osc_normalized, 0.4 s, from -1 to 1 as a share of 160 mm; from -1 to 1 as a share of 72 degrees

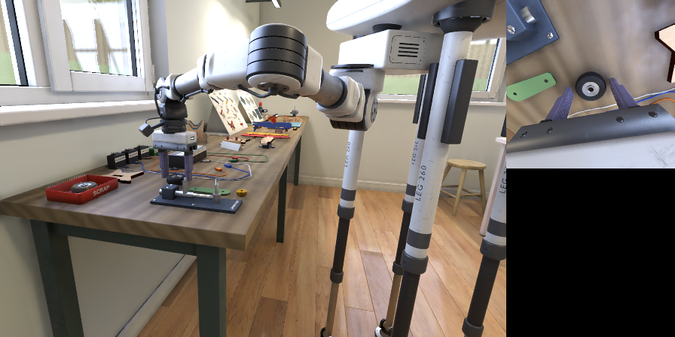R 695 -104 24, 0 1 -100, 81 -59 -1, 67. Base. Camera 673 672 252, -23 -94 -26, -97 24 2

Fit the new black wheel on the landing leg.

[0.000, -0.001, -0.045, 0.000, 0.000, 0.000, 0.50, 0.000, 0.000, 0.000]
